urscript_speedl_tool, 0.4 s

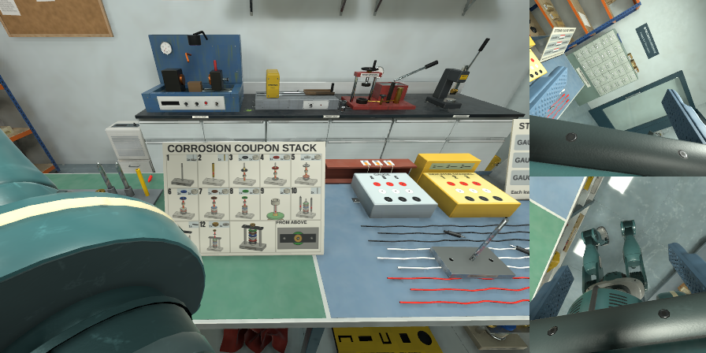R 292 52 55, 0 100 0, 72 0 -69, 110. L 62 -131 432, 99 1 15, 10 -75 -65, 110. Base. Head 44 34. Camera 501, 0 56 83, 100 0 0

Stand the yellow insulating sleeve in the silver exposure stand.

speedl(in_tool([0.000, 0.000, 0.000, 0.00, 0.00, 0.00]), a=5) # right
rq_move(0) # right
speedl(in_tool([0.042, -0.189, -0.179, 0.35, -0.47, 1.46]), a=5) # left
rq_move(0) # left
set_base([0.000, 0.000, 0.000])
set_head([0.00, 0.00])
